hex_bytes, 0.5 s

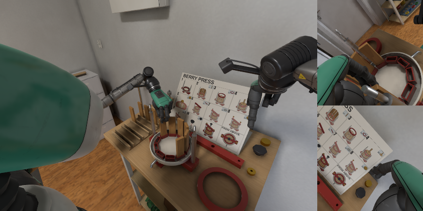R 259 287 360, 0 100 0, 48 0 88, 96, tips 15 -12 123, 23 106 124, 6 106 125, -10 40 66, -21 39 60. L -23 423 530, 6 99 -11, -52 12 85, 7, tips 15 -34 124, 24 -55 126, 7 -57 125, -10 -43 56, -22 -42 51. Base. Camera 580, -5 54 84, 100 10 0

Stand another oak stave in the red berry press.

800800800800800800000800800800800800800800800800800800800800800800801801821800800800CBE7E58E882C80A74781680C75681880180E81B80480D813800800800
